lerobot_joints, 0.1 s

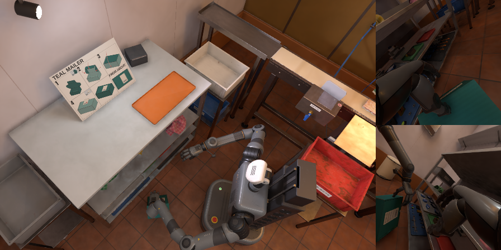R joints -26 65 -11 123 -50 9 98, 453 -200 469, 46 34 -82, 65 49 58, 60, tips 17 8 124, 27 85 125, 6 85 124, -16 86 121. L joints 55 43 -78 75 104 -35 -43, 588 100 267, -6 -4 -100, -36 93 -2, 75, tips 17 1 123, 28 -90 125, 6 -90 125, -16 -90 121. Torso joints 199. Base. Camera 428 496 2156, 5 -50 -87, -97 -24 9
{"right_j1.pos": -25.7, "right_j2.pos": 65.0, "right_j3.pos": -11.1, "right_j4.pos": 123.1, "right_j5.pos": -50.4, "right_j6.pos": 8.5, "right_j7.pos": 98.0, "right_grip.pos": 62, "right_thumb_x.pos": 17.2, "right_thumb_y.pos": 8.3, "right_thumb_z.pos": 123.8, "right_index_x.pos": 27.0, "right_index_y.pos": 84.8, "right_index_z.pos": 124.7, "right_middle_x.pos": 5.6, "right_middle_y.pos": 84.8, "right_middle_z.pos": 124.5, "right_ring_x.pos": -16.1, "right_ring_y.pos": 85.8, "right_ring_z.pos": 121.3, "left_j1.pos": 54.8, "left_j2.pos": 43.2, "left_j3.pos": -77.9, "left_j4.pos": 75.4, "left_j5.pos": 104.1, "left_j6.pos": -35.4, "left_j7.pos": -43.5, "left_grip.pos": 78, "left_thumb_x.pos": 17.0, "left_thumb_y.pos": 1.3, "left_thumb_z.pos": 123.1, "left_index_x.pos": 27.5, "left_index_y.pos": -90.4, "left_index_z.pos": 124.7, "left_middle_x.pos": 5.6, "left_middle_y.pos": -90.4, "left_middle_z.pos": 124.5, "left_ring_x.pos": -16.5, "left_ring_y.pos": -90.2, "left_ring_z.pos": 121.4, "t1.pos": 199.0, "forward.pos": 0.0, "left.pos": 0.0, "turn_left.pos": 0.0}

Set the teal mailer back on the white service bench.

{"right_j1.pos": -25.6, "right_j2.pos": 65.1, "right_j3.pos": -11.2, "right_j4.pos": 123.0, "right_j5.pos": -50.4, "right_j6.pos": 8.5, "right_j7.pos": 98.1, "right_grip.pos": 62, "right_thumb_x.pos": 17.2, "right_thumb_y.pos": 8.0, "right_thumb_z.pos": 123.8, "right_index_x.pos": 26.9, "right_index_y.pos": 84.5, "right_index_z.pos": 124.7, "right_middle_x.pos": 5.6, "right_middle_y.pos": 84.6, "right_middle_z.pos": 124.4, "right_ring_x.pos": -16.4, "right_ring_y.pos": 85.6, "right_ring_z.pos": 121.3, "left_j1.pos": 54.1, "left_j2.pos": 42.9, "left_j3.pos": -77.4, "left_j4.pos": 74.7, "left_j5.pos": 104.7, "left_j6.pos": -35.4, "left_j7.pos": -44.9, "left_grip.pos": 76, "left_thumb_x.pos": 15.9, "left_thumb_y.pos": -1.6, "left_thumb_z.pos": 124.0, "left_index_x.pos": 27.3, "left_index_y.pos": -90.7, "left_index_z.pos": 124.6, "left_middle_x.pos": 5.6, "left_middle_y.pos": -90.7, "left_middle_z.pos": 124.5, "left_ring_x.pos": -16.5, "left_ring_y.pos": -90.5, "left_ring_z.pos": 121.3, "t1.pos": 198.9, "forward.pos": 0.0, "left.pos": 0.0, "turn_left.pos": 0.0}
